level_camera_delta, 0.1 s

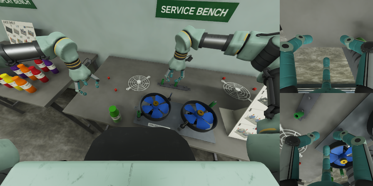R 204 411 439, 1 100 0, -7 0 -100, 35, tips 0 -26 147, 22 13 147, -22 13 146. L -295 408 360, 0 100 0, 97 0 26, 70, tips 0 43 146, 37 -21 146, -38 -21 147. Base. Head 0 52. Camera 583, 0 79 62, 100 0 0

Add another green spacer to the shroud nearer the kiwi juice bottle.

R551525550501500501501t500500500i500500500m500500500 L500500500t500500500i500500500m500500499 B500500500
